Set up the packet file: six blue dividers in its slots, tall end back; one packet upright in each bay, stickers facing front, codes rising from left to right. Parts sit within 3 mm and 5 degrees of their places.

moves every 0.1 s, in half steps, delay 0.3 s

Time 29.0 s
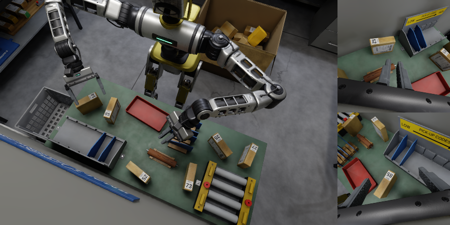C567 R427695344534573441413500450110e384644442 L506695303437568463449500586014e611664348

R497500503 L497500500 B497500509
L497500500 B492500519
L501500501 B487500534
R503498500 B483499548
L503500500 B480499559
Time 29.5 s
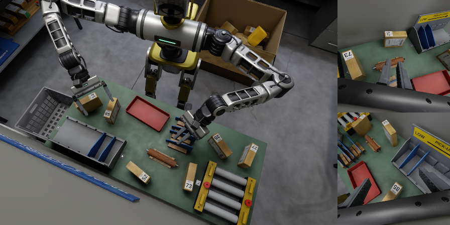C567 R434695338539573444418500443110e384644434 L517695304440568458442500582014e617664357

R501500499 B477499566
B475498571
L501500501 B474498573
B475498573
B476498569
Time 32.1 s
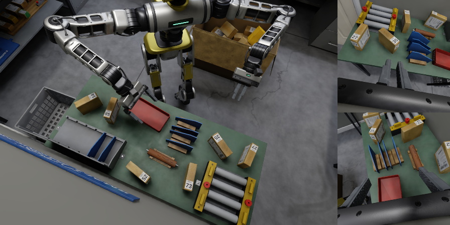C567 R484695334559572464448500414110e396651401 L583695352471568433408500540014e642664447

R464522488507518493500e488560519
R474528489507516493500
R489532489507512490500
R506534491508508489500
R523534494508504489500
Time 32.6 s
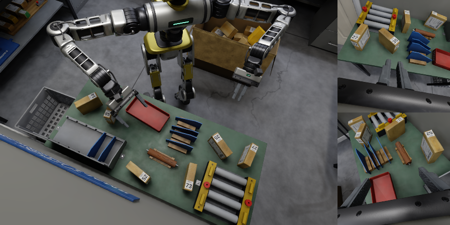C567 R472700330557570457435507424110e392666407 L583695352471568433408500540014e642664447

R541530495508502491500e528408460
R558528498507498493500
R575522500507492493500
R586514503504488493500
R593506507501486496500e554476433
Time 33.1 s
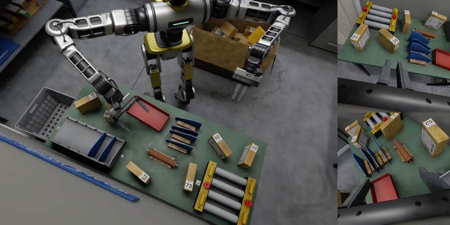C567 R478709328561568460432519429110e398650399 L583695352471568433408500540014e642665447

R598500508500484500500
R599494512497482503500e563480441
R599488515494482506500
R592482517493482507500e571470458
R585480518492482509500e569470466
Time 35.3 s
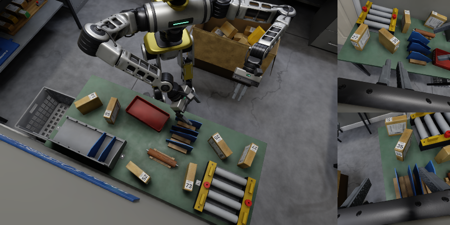C567 R538704338563573474461500408110e442629371 L583695352471568433408500540014e642664447

R499500499e490512496
R496500499e486512497 L501500501 B500500503
R491502497 L504500504500498500500 B500500507
R493500499500502500500 L510500507 B500500512
R490498499 L511500508500498500500 B500500515
R484500496500504500500 L511500508500496500500 B500500517
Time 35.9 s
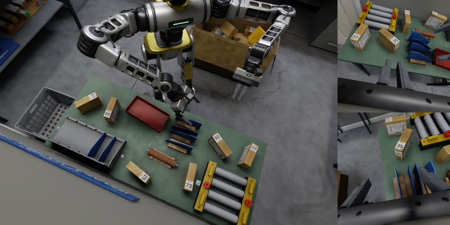C567 R538704338563573474462500407110e441631370 L584695353471568432408500539014e642664449

R477502495500506500500 L510500507 B500500519
R474500495500506500500 L507500507500498500500 B500500521
R472498495500506500500 L506500506 B500500521
R469500492499508501500 B500500521
R469502492500508500500 B500500520
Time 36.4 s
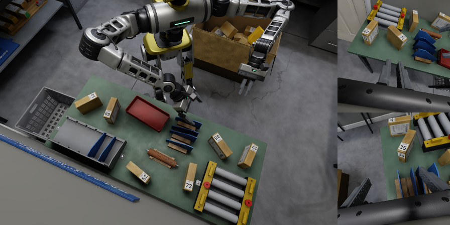C567 R541704339564573476464500407110e444631366 L594695359477568430405500531014e643664461

R470500493500508500500 L499500499 B500500518
R470500493500506500500 L496500496 B500500514
R473500493500506500500 L493500493500502500500 B500500511
R476500493500506500500 L491500492 B500500508
R482500496500504500500 L490500490500504500500
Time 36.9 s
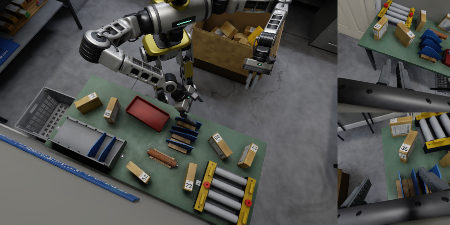C567 R542704339564573476465500406110e444631364 L601695366483568428403500523014e642664470

R486500497500504500500 L490500490
R489500497 L490500490500502500500
R491500497500502500500 L494500494500502500500
L497500497
hold
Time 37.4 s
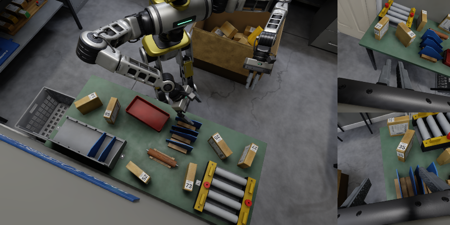C567 R539704338564573474463500407110e440631365 L601695365482568429403500524014e642664469

hold
L500500500
R500506500e500506500 L500506500e500506500
R500522500e500522500 L500522500e500522500
R500538500e500538500 L500538500e500538500
R500546500e500546500 L500546500e500544500
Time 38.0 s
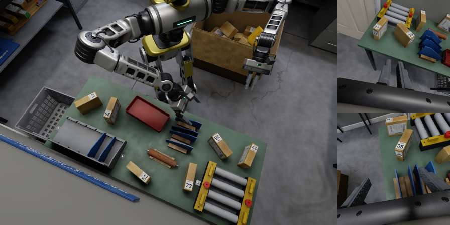C567 R538704338563573474462500408110e440632365 L600695365482568429403500525014e642665468

R500548500e500546500 L500548500e500546500
R500542500e500544500 L500542500e500544500
R500530500e499532501 L500528500e500534500
L500512500
hold
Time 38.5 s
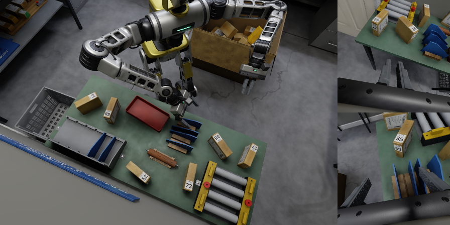C567 R538716338563573474462500407110e440644364 L600707365482568429403500525014e642676468

hold
hold
hold
R500508500500500500460
R500514500500500500460
R500516500500500500460 L500500500
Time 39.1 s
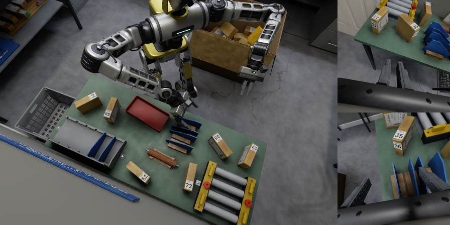C567 R538718338563573474462500408110e440645365 L600708365482568429403500525014e642678468

R500516500501500501460
R500510500501500501460
R500504500500500500475
hold
hold
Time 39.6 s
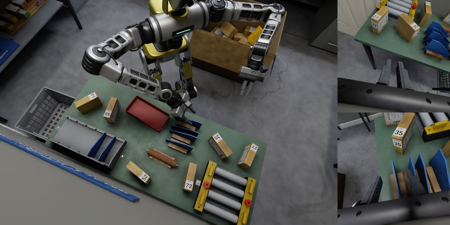C567 R538721338563573474462500408029e441647363 L600708365482568429403500525014e642678468

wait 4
R500498500
hold
hold
hold
R508512497
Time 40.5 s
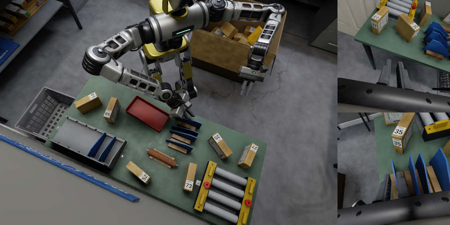C567 R538721338563573474462500408015e441647363 L600708365482568429403500525014e642678468

R514526494
R515534493
R515534493
R517534494
R514530494
R507518496
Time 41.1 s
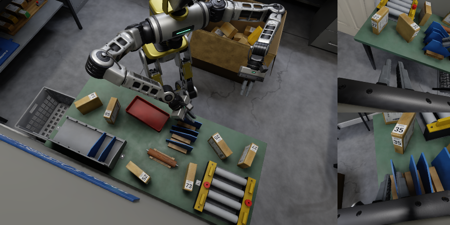C567 R541727337563573474462500407015e445651360 L600708365482568429403500525014e642678468

hold
hold
R500500503500500500486
hold
R500500500
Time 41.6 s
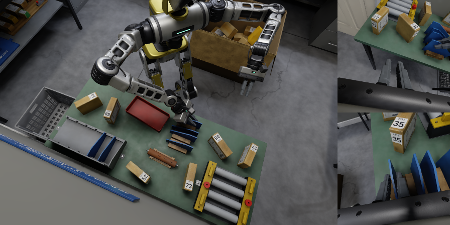C567 R543732336563573474462500408015e447655358 L600708365482568429403500525014e642678468

hold
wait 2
R500496500 L500496500
R500482500e501480501 L500482500e500482500
R500464500e501464501 L500464500e500466500
R500452500e501454501 L500454500e500458500
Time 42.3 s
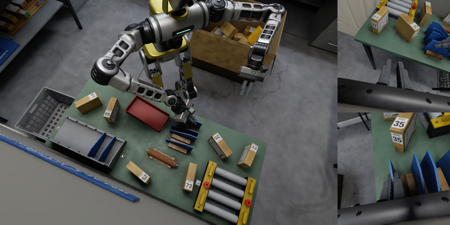C567 R543732336563573474462500408003e447655358 L600708365482568429403500525014e642678468

R500452500e500452503 L500452500e500456500
R500458500e500458500 L500458500e500460500
R500468500e500468497 L500468500e500462500
R500484500e501482496 L500484500e500474500
hold
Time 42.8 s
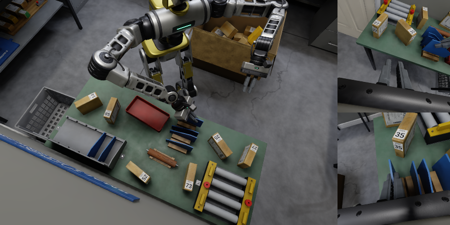C567 R543721336563573474462500408003e447643358 L600698365482568429403500525014e642668468

hold
hold
hold
R496478499500506500500
R490454496500514500500
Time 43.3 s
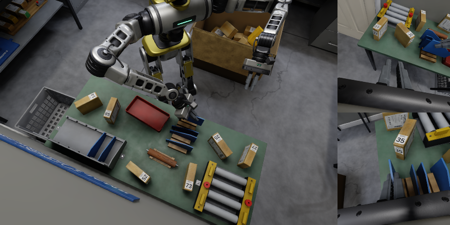C567 R543718336563573474462500408003e447641358 L600695365482568429403500525014e642664468

R470436493500518500500
R452434489500520500500
R447448488500524500500
R445466488500528500500
R426478484499532501500
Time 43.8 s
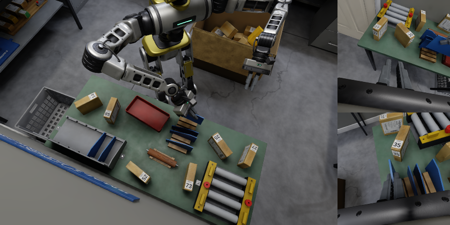C567 R539708335560573468452500412003e440635363 L600695365482568429403500525014e642664468

R408478480499534501500
R395478479500534500500
R392480479500532500500
R389484479501532501500
R389486479501532501500
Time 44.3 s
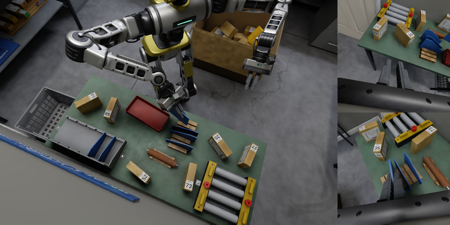C567 R518699331549573452430500429003e422638373 L600695365482568429403500525014e642664468

R388490481499532501500
R387494479499532501500
R387498479500532500500
R387500479501532501500e485614547
R385504481500534503500e495592545
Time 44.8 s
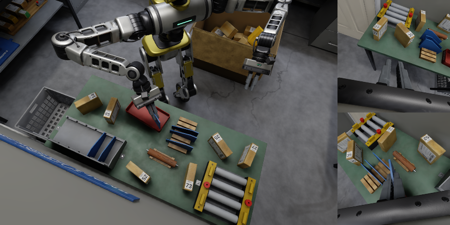C567 R488695326533573440412500453003e403663388 L600695365482568429403500525014e642664468

R384508482500534503500e498576545
R385510481499534501500
R385512481499534501500
R385516481501532501500
R385520481501532501500
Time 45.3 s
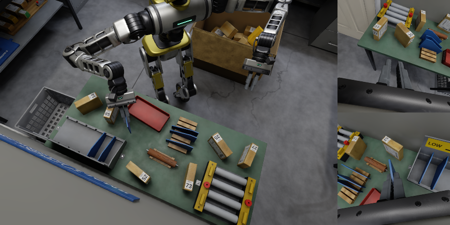C567 R458696321514573433402501481003e401689401 L600695365482568429403500525014e642664468

R387520482500534503500
R394520483499534501500e500514525
R413520486499530501500
R433524486500528500500
R443534478500524500500
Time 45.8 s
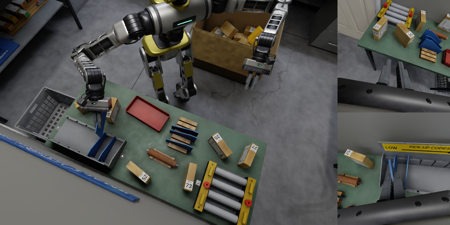C567 R428701317492573432401500511003e402698409 L600695365482568429403500525014e642664468

R446544473499520501500
R459546474499516501500
R476540479500514500500
R490522487
hold
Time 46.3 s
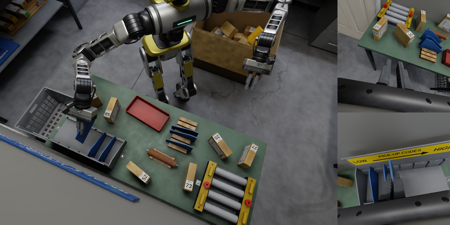C567 R410710311477573436406500533003e403699409 L600695365482568429403500525014e642664468

hold
hold
hold
R493508487
R488516475501502501500
R490522476
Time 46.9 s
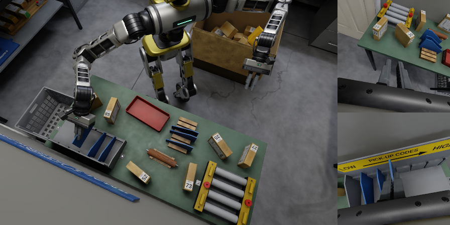C567 R408714309474573437407500538003e403699409 L600695365482568429403500525014e642664468

R496528487
R499532496
R499536499
R500536500
R500536500e500504506
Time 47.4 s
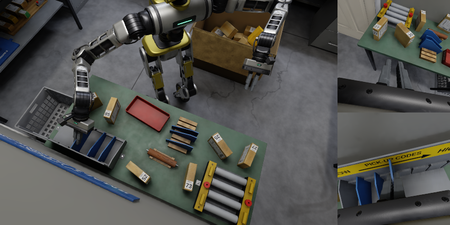C567 R406720305473573438408499539003e403698407 L600695365482568429403500525014e642664468

R500532500
R500528500
R501524501
R501520501
R500512500
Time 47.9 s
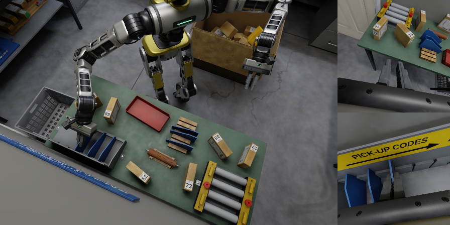C567 R406729305473573437408499539003e404700408 L600695365482568429403500525014e642664468

hold
hold
R500500500
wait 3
R500500500500500500511
hold
hold
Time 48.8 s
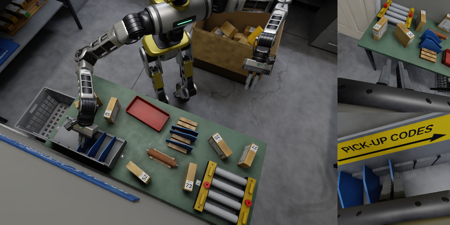C567 R406732305473573437408499539003e404701409 L600695365482568429403500525014e642664468

hold
hold
hold
R500498500 L500498500
R500486500e500486500 L500486500e500486500
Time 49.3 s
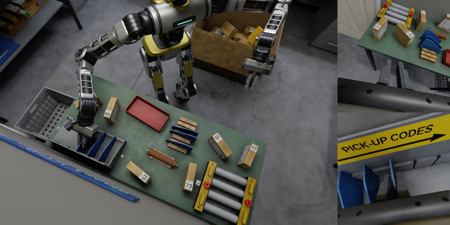C567 R406732305473573437408499539014e404701409 L600695365482568429403500525014e642664468

R500468500e500468500 L500468500e500468500
R500454500e500456500 L500454500e500456500
R500450500e499454499 L500450500e500454500
R500452500e499456499 L500452500e500456500
R500460500e500460500 L500460500e500460500
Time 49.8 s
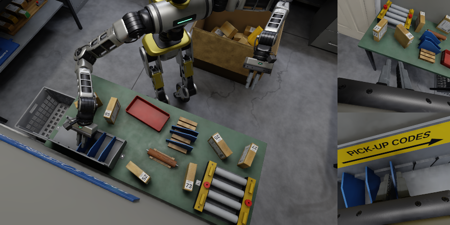C567 R406727305473573437408499539014e404696409 L600690365482568429403500525014e642658468

R500474500e501466501 L500474500e500466500
hold
hold
hold
hold
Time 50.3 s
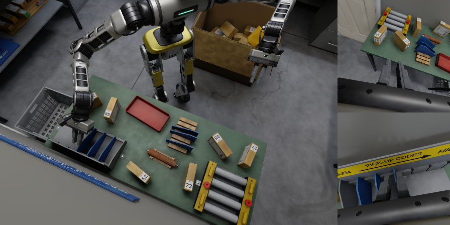C567 R406717305473573437408499539014e404686409 L600679365482568429403500525014e642649468

hold
R523498502500492500500
R550496506500484500500
R581496511500474500500
R602496515500466500500
